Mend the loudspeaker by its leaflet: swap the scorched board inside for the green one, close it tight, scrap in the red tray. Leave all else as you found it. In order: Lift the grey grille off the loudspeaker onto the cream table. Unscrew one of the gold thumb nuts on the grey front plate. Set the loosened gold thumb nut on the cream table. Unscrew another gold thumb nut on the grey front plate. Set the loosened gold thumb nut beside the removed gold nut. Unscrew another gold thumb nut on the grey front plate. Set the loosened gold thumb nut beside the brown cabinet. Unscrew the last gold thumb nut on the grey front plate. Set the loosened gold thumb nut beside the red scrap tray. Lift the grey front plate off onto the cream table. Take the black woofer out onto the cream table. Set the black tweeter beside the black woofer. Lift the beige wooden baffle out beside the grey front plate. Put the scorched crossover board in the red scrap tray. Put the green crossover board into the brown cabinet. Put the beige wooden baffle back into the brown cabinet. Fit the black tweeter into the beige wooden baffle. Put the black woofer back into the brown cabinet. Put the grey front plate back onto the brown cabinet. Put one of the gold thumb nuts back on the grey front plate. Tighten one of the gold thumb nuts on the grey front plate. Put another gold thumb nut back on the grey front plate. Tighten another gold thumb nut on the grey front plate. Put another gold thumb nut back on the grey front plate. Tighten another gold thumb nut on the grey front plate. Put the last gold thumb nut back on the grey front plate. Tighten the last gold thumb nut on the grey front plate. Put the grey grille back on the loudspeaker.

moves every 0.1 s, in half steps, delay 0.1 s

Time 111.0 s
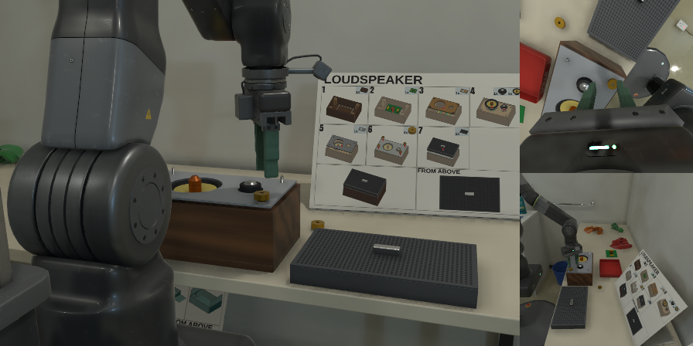C515 R499561465500600501520501402038e465439407

R496498492500504500500
hold
hold
hold
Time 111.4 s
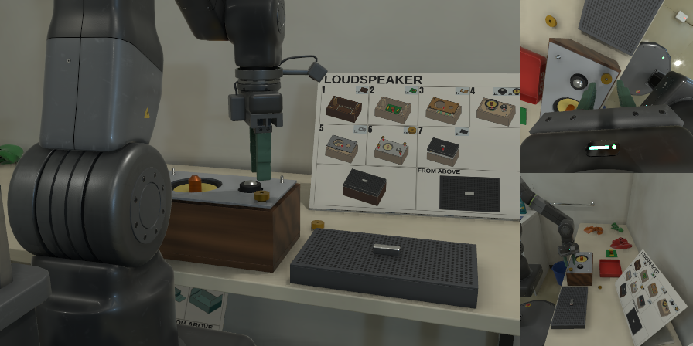C515 R499561464500600500518500402038e464439406

hold
hold
R500500500
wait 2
R501514498
R501528498
R501532498
R501530498
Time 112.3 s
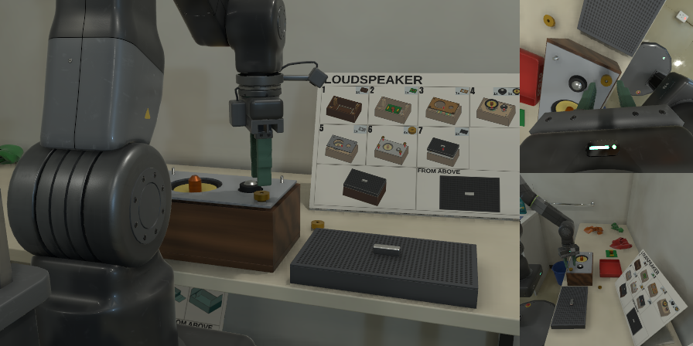C515 R499566464500600500518500402038e466440410

R501524498
R500518500
hold
R498502499
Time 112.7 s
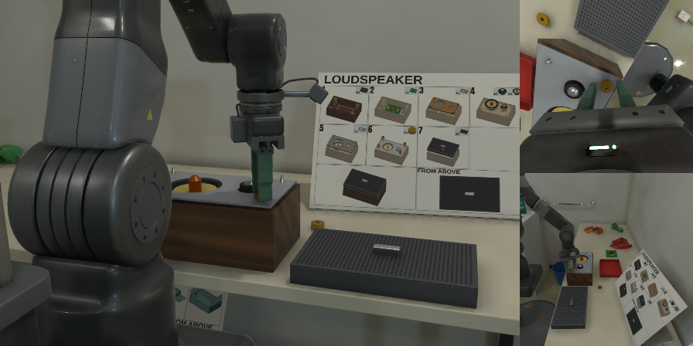C515 R499570464500600500518500402038e467441413

hold
R499500497500500500462
R501500498
hold
hold
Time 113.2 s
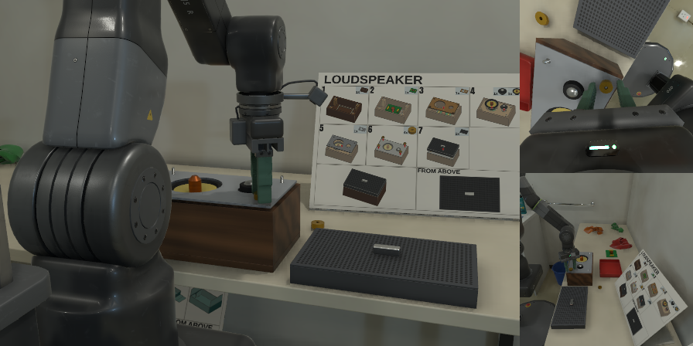C515 R499570464500600500518500402023e467441413

hold
hold
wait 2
R500500500498456499500
R500500500498412499500
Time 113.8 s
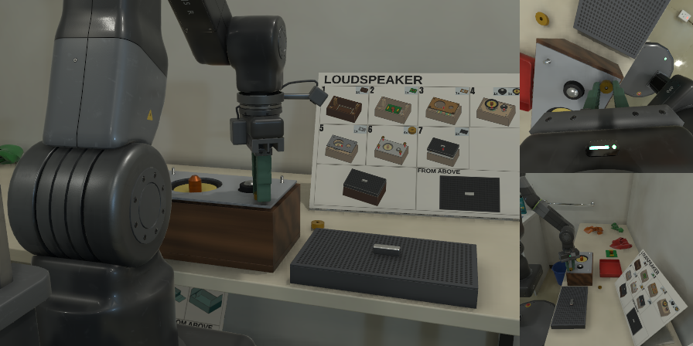C515 R499570464500600500530500404023e467441413

R498500499500394500500
R498500499500392500500
R500500500500392500500
R500500500500394500500
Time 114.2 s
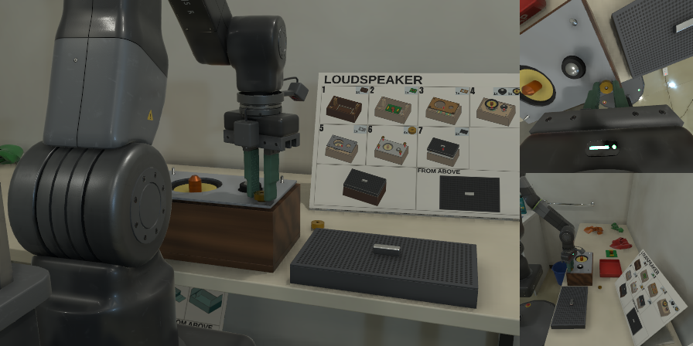C515 R499570464500600500589500454023e467441413

R500500500500394500500
R500500500500392500500
R500500500500392500500
R500500500500394500500
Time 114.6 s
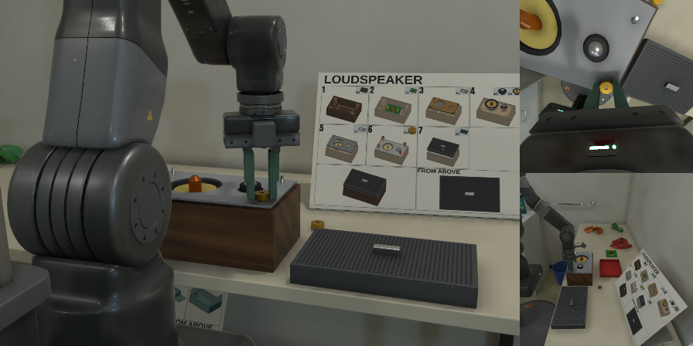C515 R499570464500600500595500531023e467441413

R500500500500394500500
R500500500500392500500
R500500500500392500500
R500500500500392500500
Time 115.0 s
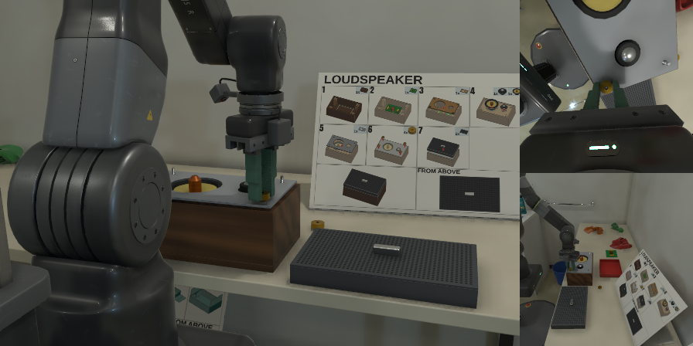C515 R499570464500600500544500590023e467441413

R500500500500394500500
R500500500500394500500
R500500500500392500500
R500500500500392500500
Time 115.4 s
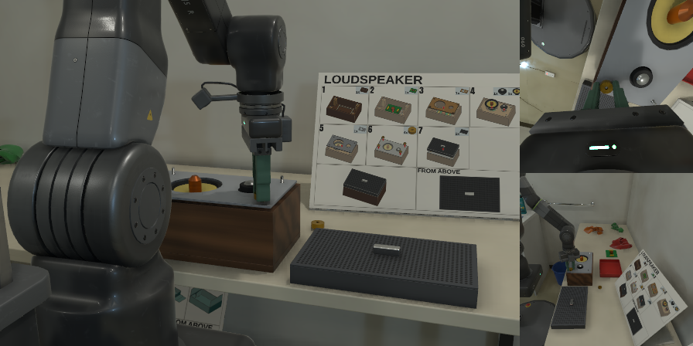C515 R499570464500600500458500591023e467441413

R500500500500392500500
R500500500500400500515
R500500500500438500511
R500500500500478500500
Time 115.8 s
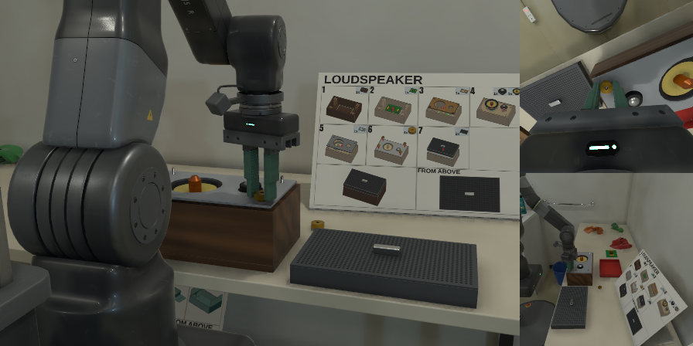C515 R499570464500600500416500554033e467441413

R499500497500496500500
R499500497500508500500
R501500498500546500500
R500500500500586500500
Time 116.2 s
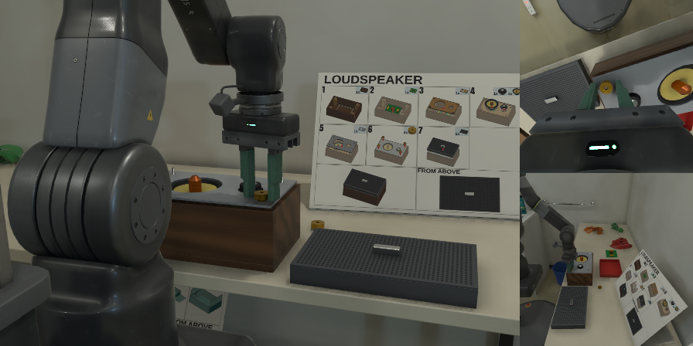C515 R499570464500600500429500571034e467441413

R500498500500606500500
R498498499500612500500
R499500497500612500500
R499500497500610500500
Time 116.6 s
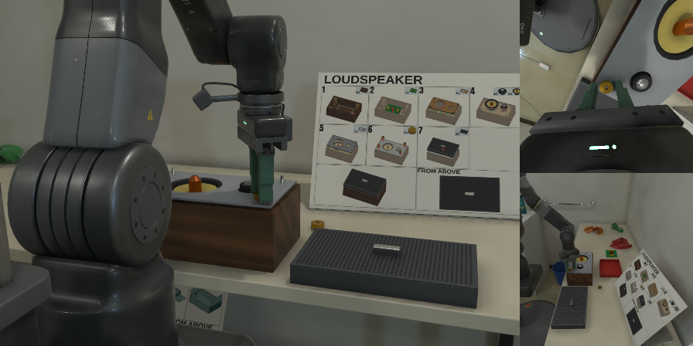C515 R499570464500600500493500600034e467441413

R500500500500610500500
R500500500500612500500
R500500500500612500500
R501498498500610500500
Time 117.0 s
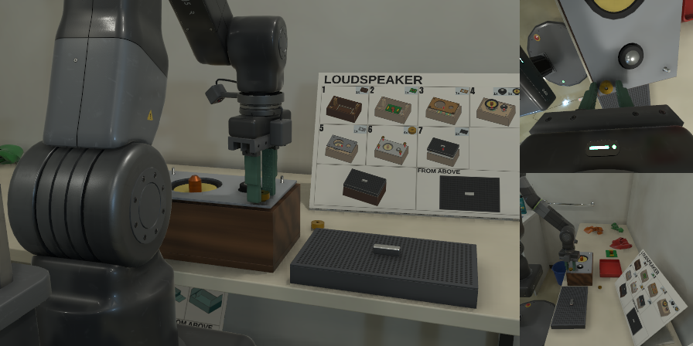C515 R499570464500600500576500565034e467441413

R501498498500610500500
R499500497500610500500
R498500499500612500500
R500498500500612500500
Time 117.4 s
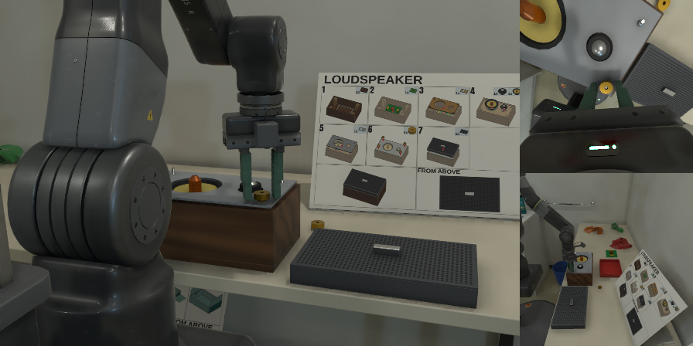C515 R499570464500600501600500499034e467441413

R500498500500610500500
R499500497500610500500
R499500497500610500500
R500500500500612500500
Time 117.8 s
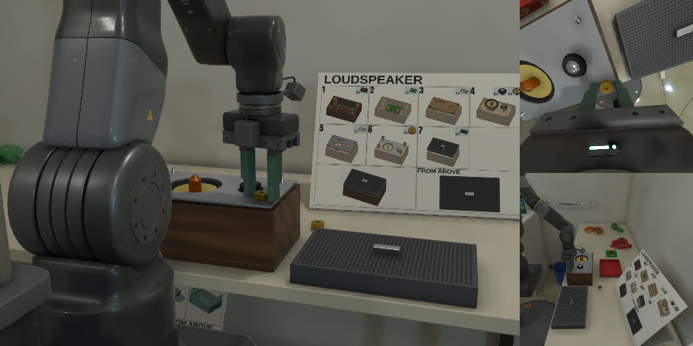C515 R499570464500600500560500420034e467441413

R500500500500612500500
R500500500500610500500
R499498497500610500500
R499498497500610500500
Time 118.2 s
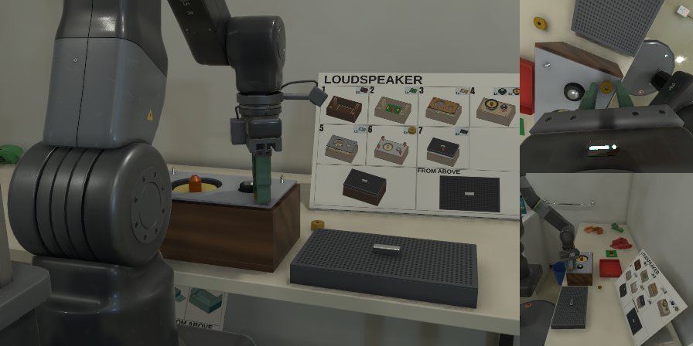C515 R499570464500600500492500400034e467441413

R500500500502610501500
R500500500502612501500
R500500500500612500500
R499498497500610500500
